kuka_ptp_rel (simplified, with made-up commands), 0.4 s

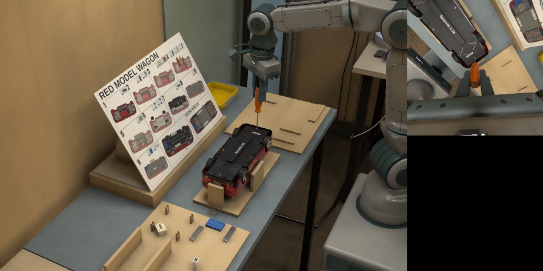R joints -39 2 -40 104 1 74 -60, 455 -1 216, 1 0 -100, 85 -53 1, 17. Torso joints 369. Camera -48 1219 983, 40 -72 -57, -88 -48 -2

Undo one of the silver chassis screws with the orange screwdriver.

PTP_REL {A1 3.10, A2 0.22, A3 2.73, A4 -0.28, A5 0.55, A6 -0.06, A7 -52.11}
GRIP(0.4)
